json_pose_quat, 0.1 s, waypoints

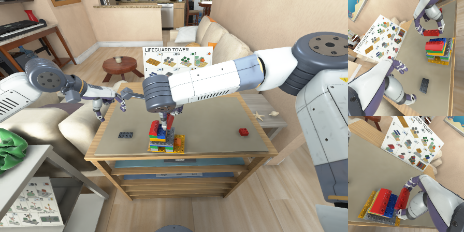R 485 24 148, 0 0 -100, 97 -24 0, 60, tips 16 7 125, 24 82 126, 7 82 125, -10 42 57, -22 41 52. L 505 244 165, 0 0 -100, -71 70 0, 71, tips 15 -4 124, 24 -90 125, 6 -90 125, -10 -40 66, -21 -39 59. Base. Head 0 45. Camera 131 0 521, 71 0 -71, 0 -100 0
{"right": {"position": [0.485, 0.024, 0.148], "rotation": [0.002, 0.786, 0.618, 0.000], "gripper": 0.060, "thumb": [0.016, 0.007, 0.125], "index": [0.024, 0.082, 0.126], "middle": [0.007, 0.082, 0.125], "ring": [-0.010, 0.042, 0.057], "little": [-0.022, 0.041, 0.052]}, "left": {"position": [0.505, 0.244, 0.165], "rotation": [0.001, -0.386, 0.922, 0.001], "gripper": 0.071, "thumb": [0.015, -0.004, 0.124], "index": [0.024, -0.090, 0.125], "middle": [0.006, -0.090, 0.125], "ring": [-0.010, -0.040, 0.066], "little": [-0.021, -0.039, 0.059]}, "base": [0.000, 0.000, 0.000], "head": [0.001, 0.785]}

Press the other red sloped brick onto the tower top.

{"right": {"position": [0.469, 0.043, 0.144], "rotation": [-0.003, 0.740, 0.673, 0.002], "gripper": 0.045, "thumb": [0.015, 0.013, 0.125], "index": [0.024, 0.079, 0.125], "middle": [0.006, 0.078, 0.125], "little": [-0.021, 0.041, 0.053]}, "left": {"position": [0.504, 0.243, 0.164], "gripper": 0.070, "thumb": [0.016, -0.005, 0.125]}, "base": [0.000, 0.000, -0.001], "head": [-0.010, 0.784]}
